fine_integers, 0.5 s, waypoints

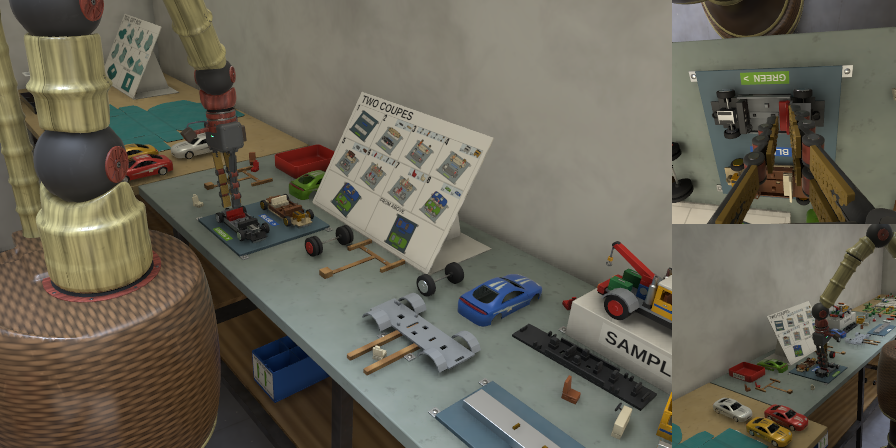R 392 259 70, 1 -13 -99, -1 99 -13, 13. Base. Camera -147 -895 647, 52 72 -46, 81 -58 1
39223,25948,7016,-131,31271,-2056,1299,0,0,0

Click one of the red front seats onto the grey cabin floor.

43116,17917,9877,185,31272,-1973,1300,-3,-1,-2
